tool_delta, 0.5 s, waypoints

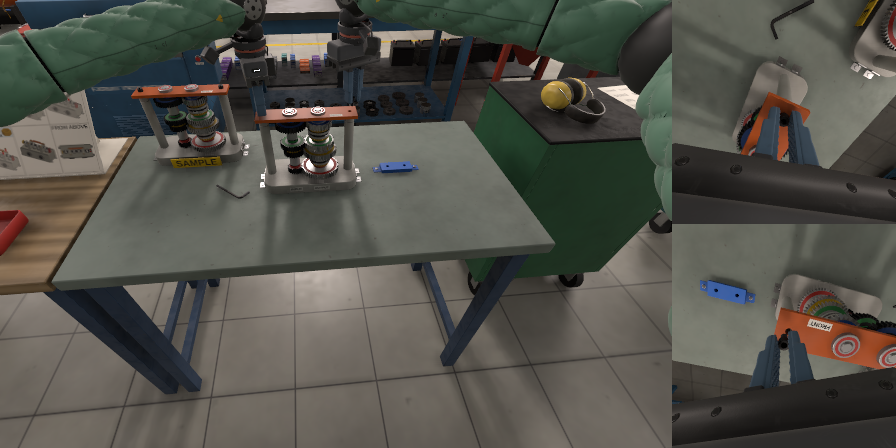R 40 341 747, 0 100 0, -84 0 -54, 12. L -177 361 725, 0 100 0, -31 0 95, 12. Base. Head -6 45. Camera 575, 0 72 69, 100 0 0

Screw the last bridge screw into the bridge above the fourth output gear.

R499504506500500500489 L500501500500500500488 B500500500
